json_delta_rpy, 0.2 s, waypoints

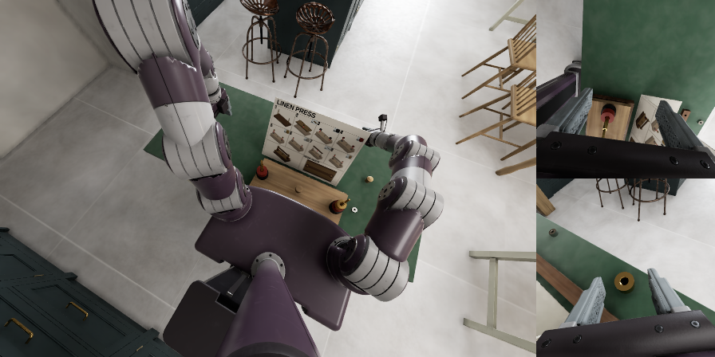R 694 -134 93, 56 52 -65, 68 -73 0, 62. L 306 384 309, 0 0 -100, 100 1 0, 92. Base. Camera -7 26 858, 32 16 -93, 45 -89 0

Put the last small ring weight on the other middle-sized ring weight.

{"right": {"position": {"x": 10.1, "y": 20.7, "z": -8.3}, "rotation": {"roll": 0.0, "pitch": -0.3, "yaw": -0.2}}, "left": {"position": {"x": 0.0, "y": 0.0, "z": -0.1}, "rotation": {"roll": 0.0, "pitch": 0.1, "yaw": 0.0}}, "base": {"forward": -0.1, "left": 0.0, "turn_left": 0.0}}
